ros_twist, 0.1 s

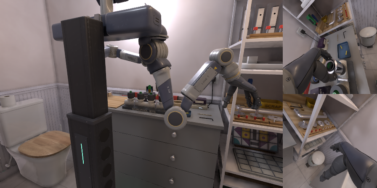R 209 -566 187, 0 1 -100, 50 -87 -1, 96, tips 15 -12 123, 21 106 124, 4 106 125, -13 107 122, -28 104 102. L 448 -125 169, 0 0 -100, -53 85 0, 52, tips 16 -10 124, 24 -77 126, 6 -78 126, -10 -43 55, -22 -42 51. Base. Camera -524 -485 388, 85 47 -24, 48 -88 -1

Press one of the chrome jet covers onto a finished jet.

right_twist: {linear: {x: 0.000, y: 0.000, z: 0.000}, angular: {x: 0.00, y: 0.00, z: 0.00}}
right_gripper: {position: 0.096}
right_thumb: {thumb_x: 0.000, thumb_y: 0.000, thumb_z: 0.000}
right_index: {index_x: 0.000, index_y: 0.000, index_z: 0.000}
right_middle: {middle_x: 0.000, middle_y: 0.000, middle_z: 0.000}
right_ring: {ring_x: 0.000, ring_y: 0.000, ring_z: 0.000}
right_little: {little_x: 0.000, little_y: 0.000, little_z: 0.000}
left_twist: {linear: {x: -0.001, y: 0.002, z: -0.073}, angular: {x: 0.00, y: 0.00, z: 0.00}}
left_gripper: {position: 0.037}
left_thumb: {thumb_x: 0.000, thumb_y: 0.000, thumb_z: 0.000}
left_index: {index_x: 0.000, index_y: 0.000, index_z: 0.000}
left_middle: {middle_x: 0.000, middle_y: 0.000, middle_z: 0.000}
left_ring: {ring_x: 0.000, ring_y: 0.000, ring_z: 0.000}
left_little: {little_x: 0.000, little_y: 0.000, little_z: 0.000}
cmd_vel: {linear: {x: 0.000, y: 0.000}, angular: {z: 0.00}}
